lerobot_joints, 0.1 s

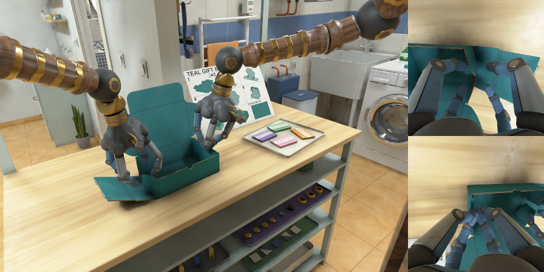R joints 55 54 -113 103 48 -66 12, 585 -118 954, 14 21 -97, 66 71 24, 0, tips 0 -4 178, 11 3 180, 0 11 180, -10 3 179. L joints 41 68 -121 93 69 -54 18, 604 125 933, 0 -18 -98, -73 68 -13, 69, tips 0 44 179, 44 0 179, 0 -44 179, -44 0 179. Torso joints 624. Base. Camera -68 329 1377, 75 -49 -44, -57 -82 -4
{"right_j1.pos": 55.0, "right_j2.pos": 53.8, "right_j3.pos": -112.7, "right_j4.pos": 103.5, "right_j5.pos": 48.1, "right_j6.pos": -66.2, "right_j7.pos": 12.5, "right_grip.pos": 0, "right_thumb_x.pos": 0.0, "right_thumb_y.pos": -4.4, "right_thumb_z.pos": 177.8, "right_index_x.pos": 11.0, "right_index_y.pos": 2.8, "right_index_z.pos": 179.8, "right_middle_x.pos": 0.4, "right_middle_y.pos": 11.0, "right_middle_z.pos": 179.7, "right_ring_x.pos": -10.3, "right_ring_y.pos": 3.3, "right_ring_z.pos": 178.5, "left_j1.pos": 41.4, "left_j2.pos": 68.1, "left_j3.pos": -120.5, "left_j4.pos": 93.0, "left_j5.pos": 68.6, "left_j6.pos": -53.8, "left_j7.pos": 18.0, "left_grip.pos": 35, "left_thumb_x.pos": 0.0, "left_thumb_y.pos": 44.1, "left_thumb_z.pos": 178.8, "left_index_x.pos": 44.3, "left_index_y.pos": 0.1, "left_index_z.pos": 178.7, "left_middle_x.pos": 0.2, "left_middle_y.pos": -44.3, "left_middle_z.pos": 178.6, "left_ring_x.pos": -44.2, "left_ring_y.pos": -0.2, "left_ring_z.pos": 178.6, "t1.pos": 623.6, "forward.pos": 0.0, "left.pos": 0.0, "turn_left.pos": 0.0}

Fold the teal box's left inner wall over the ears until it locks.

{"right_j1.pos": 54.7, "right_j2.pos": 53.3, "right_j3.pos": -112.9, "right_j4.pos": 102.2, "right_j5.pos": 48.3, "right_j6.pos": -65.5, "right_j7.pos": 12.0, "right_grip.pos": 0, "right_thumb_x.pos": 0.0, "right_thumb_y.pos": 17.1, "right_thumb_z.pos": 163.3, "right_index_x.pos": -25.0, "right_index_y.pos": 0.4, "right_index_z.pos": 153.4, "right_middle_x.pos": 0.4, "right_middle_y.pos": -25.0, "right_middle_z.pos": 153.5, "right_ring_x.pos": 23.0, "right_ring_y.pos": 0.7, "right_ring_z.pos": 154.4, "left_j1.pos": 45.9, "left_j2.pos": 69.6, "left_j3.pos": -119.6, "left_j4.pos": 95.8, "left_j5.pos": 71.5, "left_j6.pos": -53.1, "left_j7.pos": 13.8, "left_grip.pos": 35, "left_thumb_x.pos": 0.0, "left_thumb_y.pos": 43.8, "left_thumb_z.pos": 178.9, "left_index_x.pos": 44.6, "left_index_y.pos": 0.0, "left_index_z.pos": 178.8, "left_middle_x.pos": 0.2, "left_middle_y.pos": -43.8, "left_middle_z.pos": 178.9, "left_ring_x.pos": -44.6, "left_ring_y.pos": -0.2, "left_ring_z.pos": 178.8, "t1.pos": 622.7, "forward.pos": 0.0, "left.pos": 0.1, "turn_left.pos": 0.0}
